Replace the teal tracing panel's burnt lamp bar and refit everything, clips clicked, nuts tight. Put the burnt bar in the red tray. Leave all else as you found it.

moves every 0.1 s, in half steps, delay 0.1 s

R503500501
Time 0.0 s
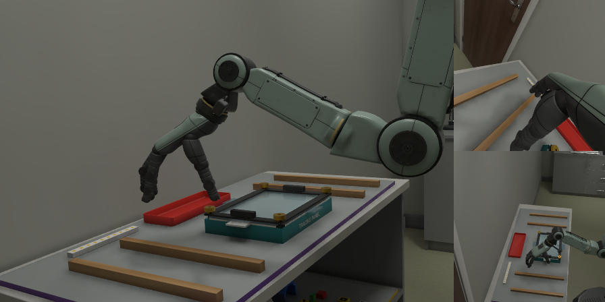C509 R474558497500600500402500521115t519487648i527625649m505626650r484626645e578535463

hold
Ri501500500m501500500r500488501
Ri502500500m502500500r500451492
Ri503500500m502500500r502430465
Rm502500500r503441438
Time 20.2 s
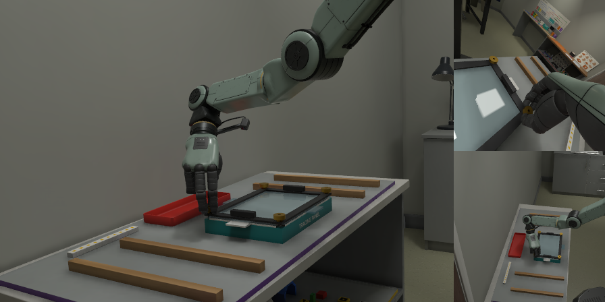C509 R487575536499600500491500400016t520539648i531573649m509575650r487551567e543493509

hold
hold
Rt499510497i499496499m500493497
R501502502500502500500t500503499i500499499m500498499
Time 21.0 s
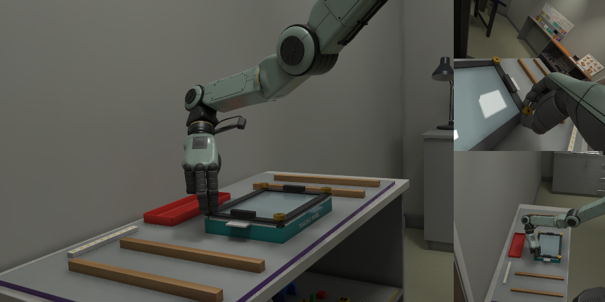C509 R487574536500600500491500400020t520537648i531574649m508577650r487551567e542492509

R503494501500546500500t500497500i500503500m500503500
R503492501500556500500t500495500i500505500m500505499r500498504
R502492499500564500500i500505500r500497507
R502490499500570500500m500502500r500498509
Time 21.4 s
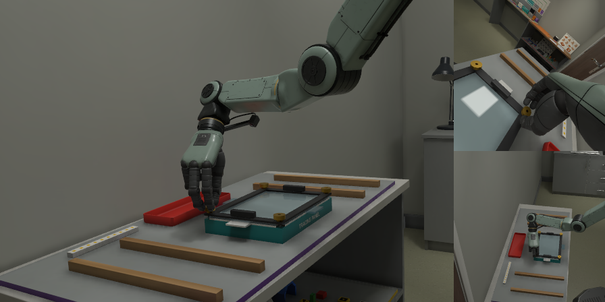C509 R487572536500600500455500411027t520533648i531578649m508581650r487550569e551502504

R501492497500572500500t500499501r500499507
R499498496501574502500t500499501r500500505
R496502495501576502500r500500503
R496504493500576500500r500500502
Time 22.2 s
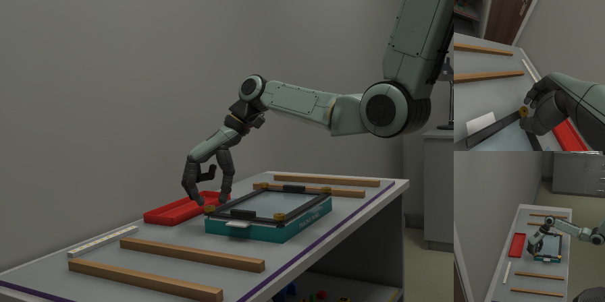C509 R487570536500600499400500502031t520531649i531581649m508582650r487548579e574522479

R497504497502562499500
R497504499502560499500
R498504501502558499500
R499504503502556499500
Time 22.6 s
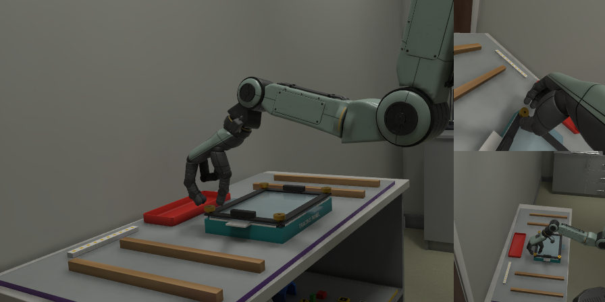C509 R487570535500600499412500548031t520531649i531581649m508582650r487548579e579524470

R501504502502556499500
R498504501502556499500
R498504501500556500500
R501504502499558498500
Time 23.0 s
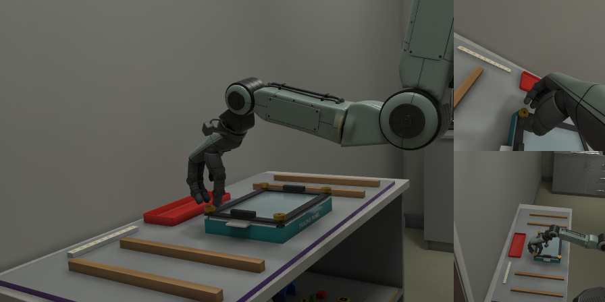C509 R486570535499600500440500580031t520531649i531581649m508582650r487548579e580525466

R501502502499560498500
R501502502501564497500
R503504503499568498500
R504502505499570498500
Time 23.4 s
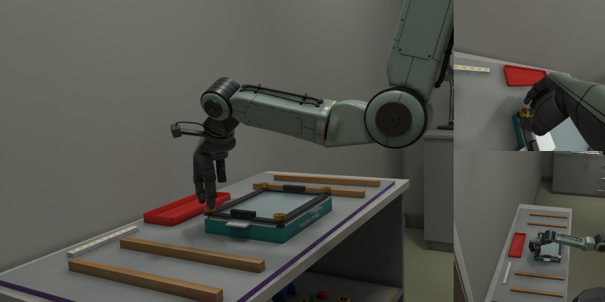C509 R486571535499600500484500599031t520531649i531581649m508582650r487548579e574524467

R502500506499572498500
R502502506499576498500
R504504505499576498500
R506506505499576498500
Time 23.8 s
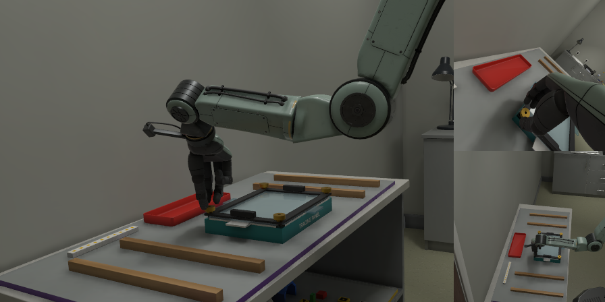C509 R486571535499600500539500592031t520531649i531581649m508582650r487548579e560519471

R503510503497576499500
R501514502497574499500
R501516502497570499500
R503512501497556499500
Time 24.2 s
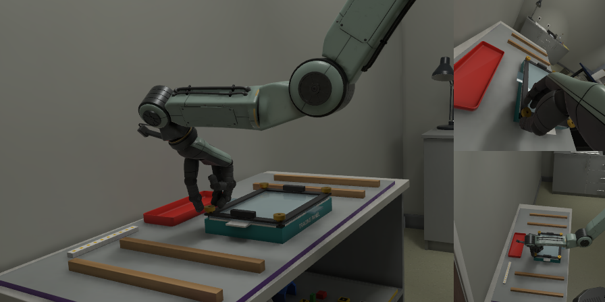C509 R486573536499600501583501556031t520531649i531581649m508582650r487548579e544509479

R504504501497528499500
hold
R504500501
R503500501500500500500
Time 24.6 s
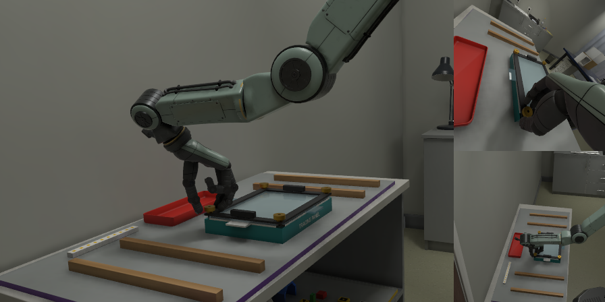C509 R486574536500600500592500539031t520531649i531581649m508582650r487548579e537503484

hold
hold
R503502501500498500500t500504500i500499501m500497500
R503502501500496500500t500506500i500495501m500495500
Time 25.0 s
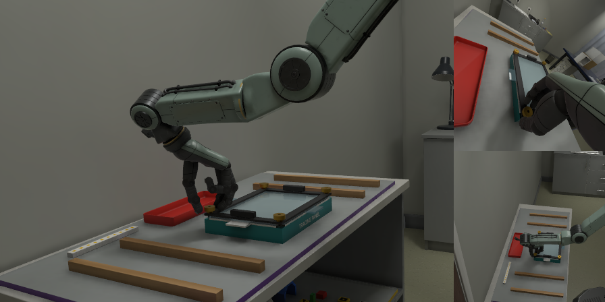C509 R486574536500600500592500539031t520531649i531581649m508582650r487548579e537503484

R503502501498496501500t500506500i500496500m500495500
R503502501498494501500t500505500i500494500m500495500
R503502501500490500500t500500499i500495500m500495500
R503502501500480500500t500505498i500497499m500499499
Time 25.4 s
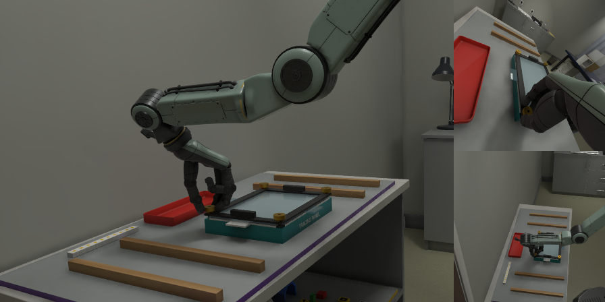C509 R486574536500600499590500543020t520537649i531575650m508576650r487548579e538504483

R503502501500456500500t501512497i499496498m499496498r500500497
R502502499501434502500t501513497i499497498r500500496
R504500499501424502500t500512497i499497499m500495498
R506500500503422501500t499512496i499495498m500494497r500500497
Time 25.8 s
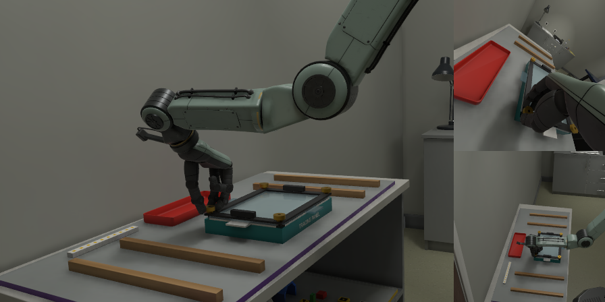C509 R486575536500600499568501573016t522539648i530573649m508576649r487548576e546511478

R507502502503422501500t498514495i499494498m500493497r500500497
R505500503500422500500t498515495i499494498r500500497
R507500502500424500500r500501497
R507500502501426502500r500501497
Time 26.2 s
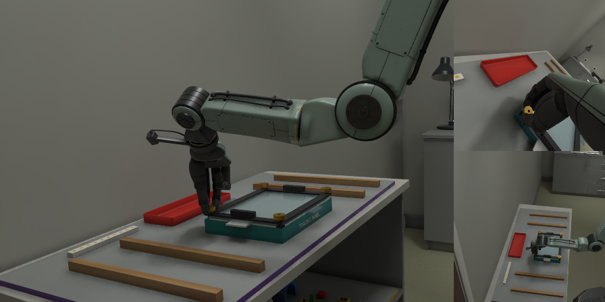C509 R486575535501600499515501599016t522539648i530572649m508575649r487548573e563520470

R507500502501430504500r500501497
R507500502501434502500
R506500505501436502500t497514496r500501498
R506500505501440502500
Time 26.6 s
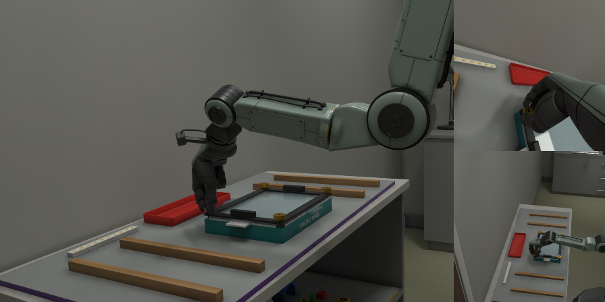C509 R486575535501600500463501593016t522539648i530573649m508575649r487550569e575524467

R506500505501442502500
R506500505499444503500r500502499
R506500505499444503500
R506500505499444503500
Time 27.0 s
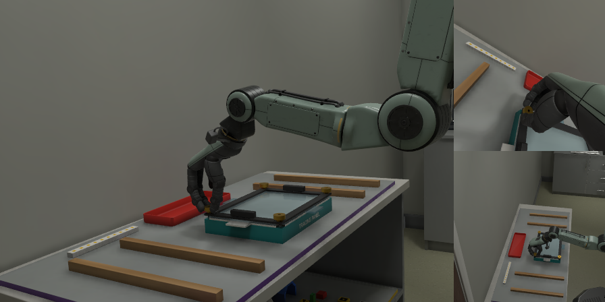C509 R486575535500600500427500568016t521539648i530573649m508575649r487551568e581525467

R504500505500444500500
R504500507500444500500
R504500507498442501500t496514495
R504500507498438501500
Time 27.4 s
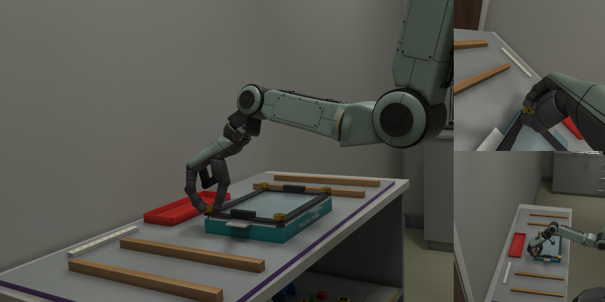C509 R487575535500600501405500531016t521540648i530573649m508576649r487552568e580524471

R502500508498436501500
R502500508498432501500
R502500508498428501500
R502500506498424501500
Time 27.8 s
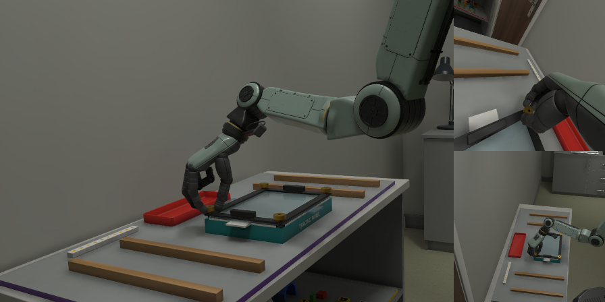C509 R487575535500600501402500481016t520540648i530573649m508576649r487552568e574521480

R500500506498422501500
R500500506498422501500
R500500506499422498500
R499500504499424498500t497512496m500491497
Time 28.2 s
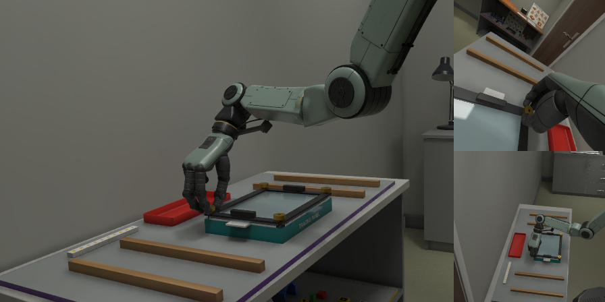C509 R487575536499600500429500430015t519540648i530573649m508577649r487552568e563513494

R497500505499426498500
R497500503499430498500
R499500503499436498500
R498500501500444500500
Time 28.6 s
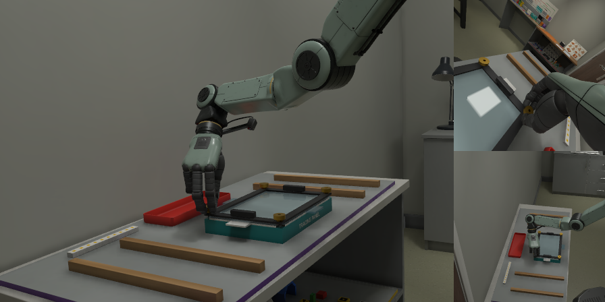C509 R487575536499600500476500403016t519540648i530573649m508577650r487552568e549500506

R498500501500468500500
R498500501499490498500
Rt500512496
hold
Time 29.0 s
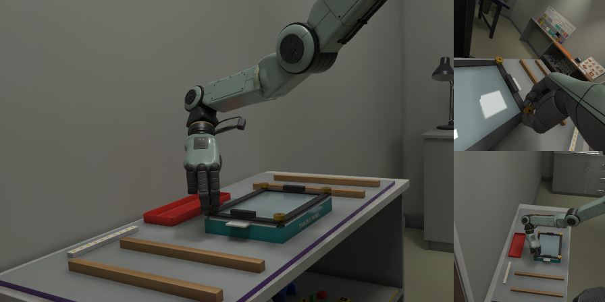C509 R487574536499600499496499400016t518540648i530572649m508577650r487552568e541491510

Rt500509498i500496499m500493497
Rt500503499i500499499m500498499
R498500501502502499500t499500500i500501500m500501500
R498500501502506499500t499500500
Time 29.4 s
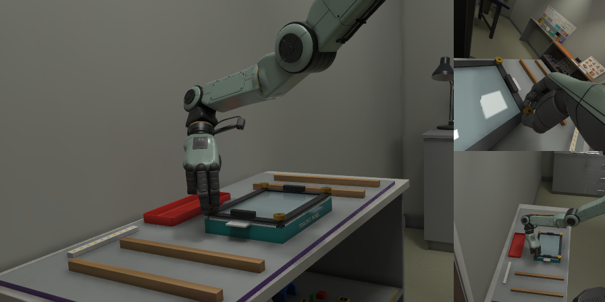C509 R487574536500600500496500400017t518539648i531573649m509578650r487552568e541491510

R500500500500510500500t499499500i500501500m500501500
R500500500500520500500
R500498500500534500500t500497500i500503500m500503500
R502494499498548501500t500497500i499504500m500504500
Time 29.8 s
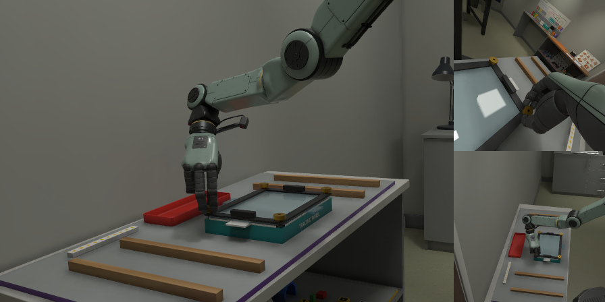C509 R487574536500600500483500401020t517538648i531575649m509579650r487552568e544494508

R502492499498556501500i499504500m500502500
R502492499500562500500i499502500
R502490499500568500500t501497500i500501500r500498505
R501492497501574502500i501501501r500497508
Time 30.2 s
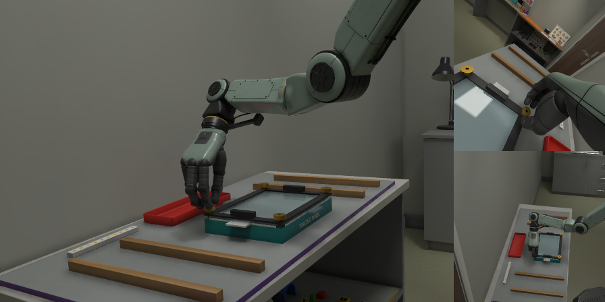C509 R487571536501600500443500418026t517535648i530579649m509582650r487552568e555506501

R499498496501576502500t502497501i501502501r500497508
R498504494500576500500r500499506
R494506495500576500500r500499504
R494506494502574499500r500500503
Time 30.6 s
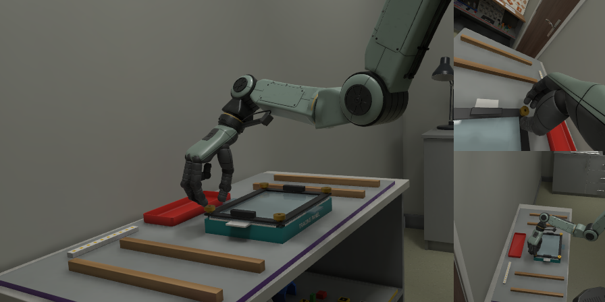C509 R488570537500600499407500463031t519532649i531581650m509582650r487549577e568517488

R493504492502572499500
R493504492502568499500r500500501
R494506495502564499500
R495506497502562499500
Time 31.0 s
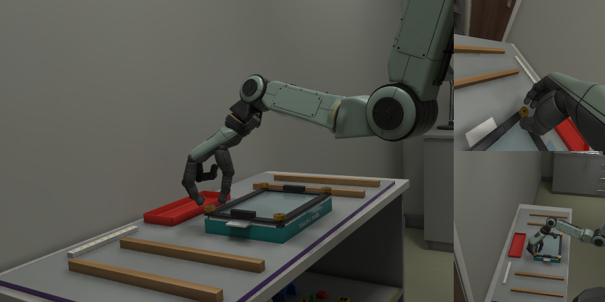C509 R487570536500600499401500516031t519531649i531581650m509582650r487548580e576523476

R497504499502560499500
R500504500502558499500
R499504503502556499500
R499504503502556499500
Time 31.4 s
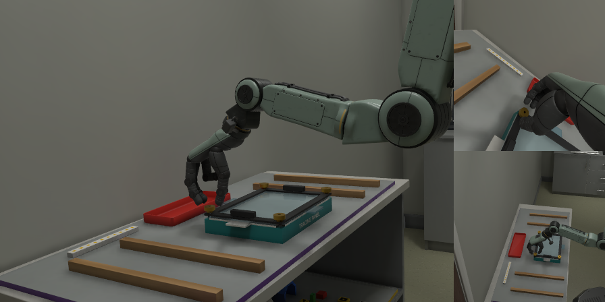C509 R487570535500600499418500558031t519531649i531581650m509582650r487548580e580525469

R498504501502556499500
R500504500500556500500
R501504502499558498500
R501502502499560498500
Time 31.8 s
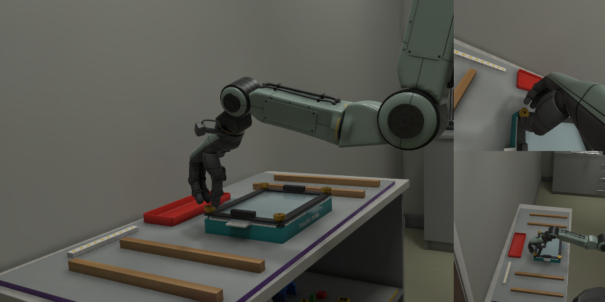C509 R486570535499600499450500587031t519531649i531581650m509582650r487548580e579525466

R501502502499564498500
R503502503499568498500
R502502506501572497500
R504502505499574498500
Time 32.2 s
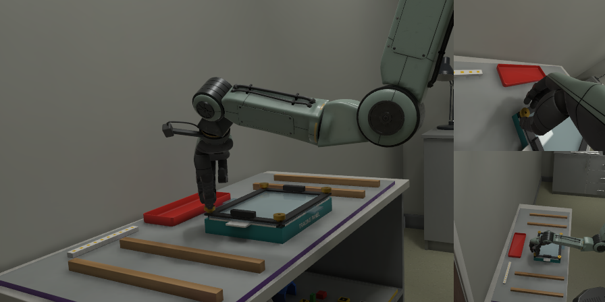C509 R486571535499600500499500600031t519531649i531581650m509582650r487548580e571523468

R504502505499576498500
R504502505499576498500
R504506505497576499500
R503512503497576499500
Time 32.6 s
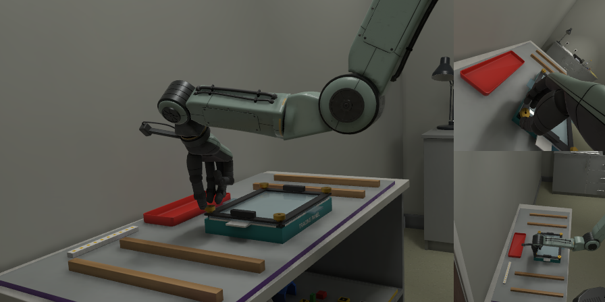C509 R486571536499600500554500584031t519531649i531581650m509582650r487548580e556517473

R503516501499572496500
R501514502499568496500
R503510501497554499500
R505504503498528501500
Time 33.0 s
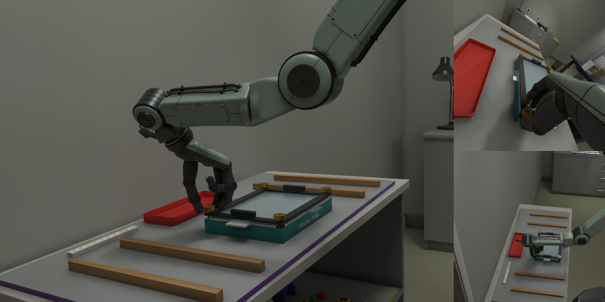C509 R486574536500600501589500545031t519531649i531581650m509582650r487548580e540506481

hold
hold
hold
hold
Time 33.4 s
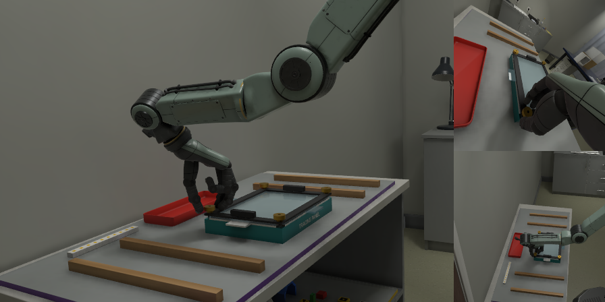C509 R486574536500600500592500539031t519531649i531581650m509582650r487548580e537503484

R501502502498498501500t500503500i500499500m500498500
R503502501498496501500t500506500i500495500m500495500
R503500501500494500500t500506500m500495500
R503502501500494500500t500506500i500495500m500495500
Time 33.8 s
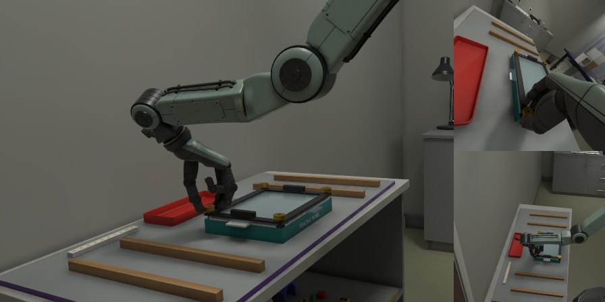C509 R486574536500600500591500541024t520535649i531578650m509579650r487548580e537503484

R503502501500490500500t500500499i500495500m500495500
R504502501500480500500t500505498i500498499m500499499r500500499
R504502501500456500500t501512496i499497498m499497498r500500497
R502502499500434500500t501519495i499495498m499495497r500500496
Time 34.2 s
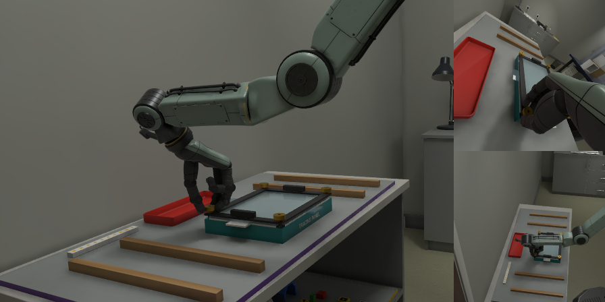C509 R486574536500600499585500553019t520536649i531573650m508575650r487548579e540505482

R504500499501426502500t501518495m499494498
R504500501501422502500i499494498r500500497
R505502503503422501500t499515495i499493498m500493497r500500497
R505500503503422501500r500500497
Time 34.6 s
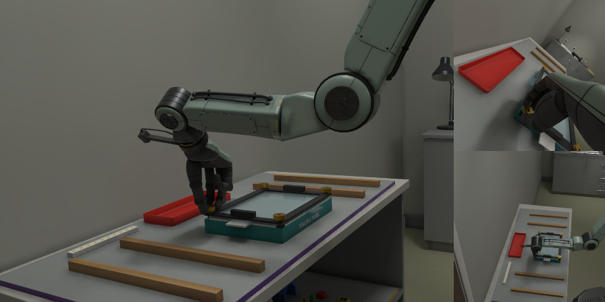C509 R486574535500600499543501590015t521539648i530573649m507575649r487548575e554516474

R505500503501424502500r500501497
R505500503501426502500r500501497
R505500503501430502500
R506500505501432502500t498515495m500494498r500501497
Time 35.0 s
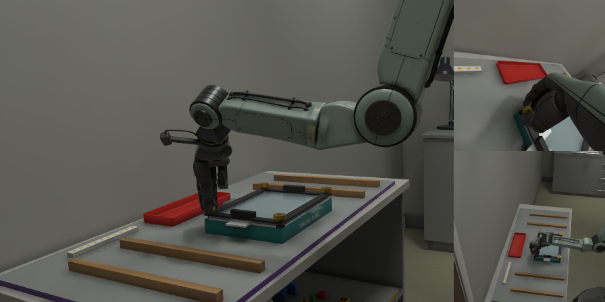C509 R486574535501600500487500599015t521539648i531573649m508574649r487549571e570523468

R506500505501436502500
R506500505501440502500
R504500505499442503500r500502499
R504500505499444503500
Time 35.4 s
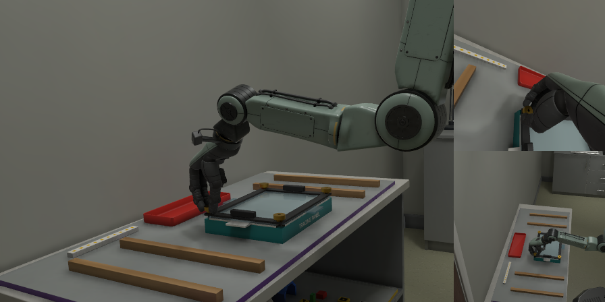C509 R486574535501600500443500582015t521540648i531573649m508575649r487550568e579525466

R504500505499444503500
R504500505499444503500
R504500505501444502500t497514496
R504500505500444500500
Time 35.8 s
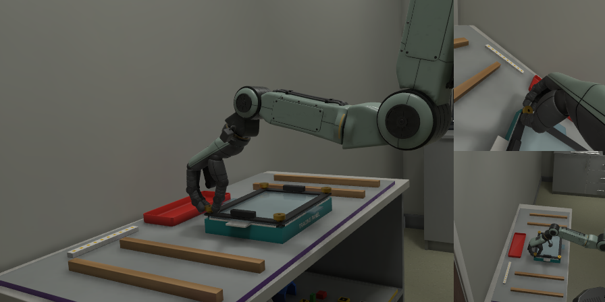C509 R487574535500600500414500551015t521540648i531573649m508575649r487552568e581525468

R502500506498442501500
R502502506498438501500
R502500506498436501500
R502500506498432501500
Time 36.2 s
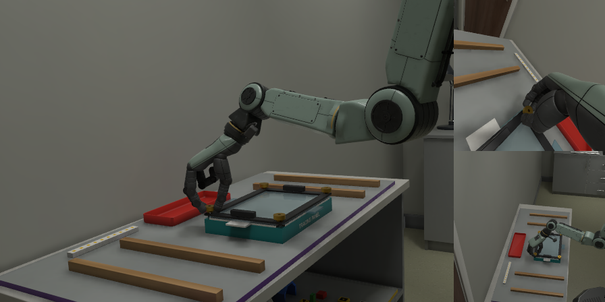C509 R487574535500600501400500508015t520540648i531573649m508575649r487552568e578523475

R502502506498428501500
R502502506498424501500
R502500506498422501500
R499500504499422498500
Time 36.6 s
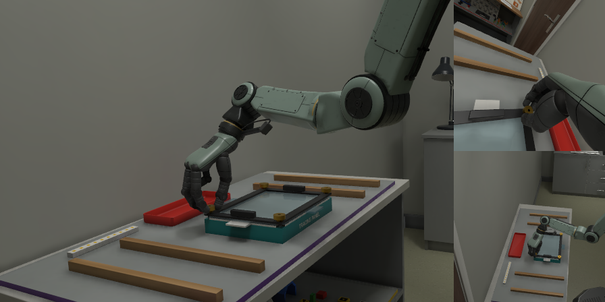C509 R487574535499600500411500454015t520540648i531573649m508575649r487552568e569518487

R499502504499422498500
R499502504497422499500
R499500503499426498500
R498500501499430498500i499493498m500491497
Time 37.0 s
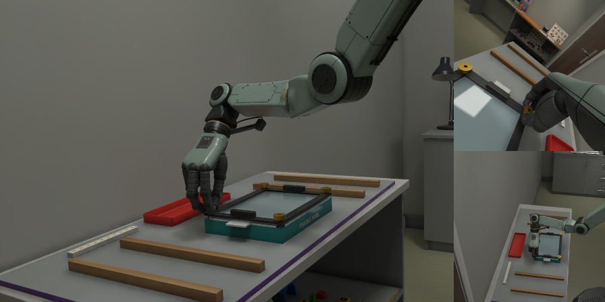C509 R487574536499600500452500412015t519541648i531573649m508576650r487552568e556507501

R498500501499436498500
R498500501499444498500
R499500498499468498500
R499500498501490497500
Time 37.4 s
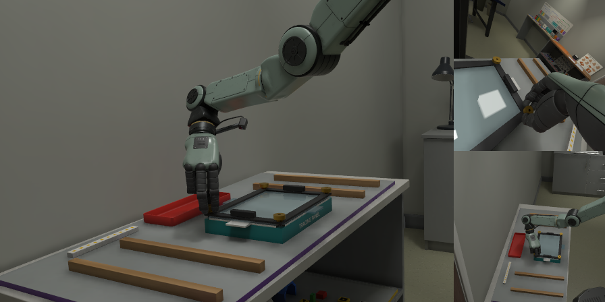C509 R487574536499600499494499400015t518541648i531573649m508577650r487552568e542493509

hold
hold
Rt501509497i499496498m500493497
R500502500500502500500t500503499i500499499m500498499
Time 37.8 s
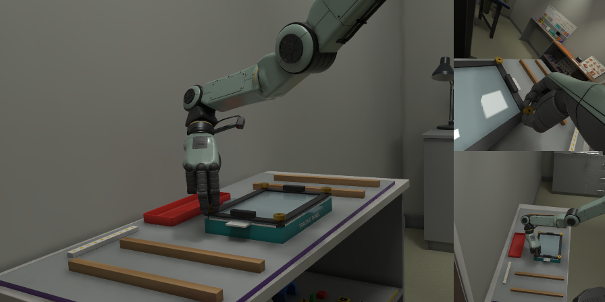C509 R487574536500600500496500400015t517540648i531572649m508576650r487552568e541491510

R500500500500504500500t500501500i500501500m500501500
R500500500500508500500t499500500
R501500502500520500500t500500499i500501500m500502500
R501498502500532500500t500500499i500502500
